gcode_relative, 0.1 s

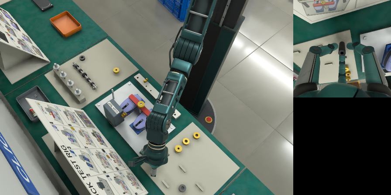R 547 103 42, 0 0 -100, -88 -48 0, 28, tips 0 -22 153, 20 12 153, -19 11 153. Base. Camera 825 213 1051, -44 -25 -86, -54 84 3

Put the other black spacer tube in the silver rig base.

G91 G1 X0.0 Y0.0 Z0.0 A0.0 B0.0 C0.0 S18.7
M100 (thumb) 0.0 2.4 0.0
M100 (index) -2.6 -1.1 -0.4
M100 (middle) 2.0 -1.1 0.1
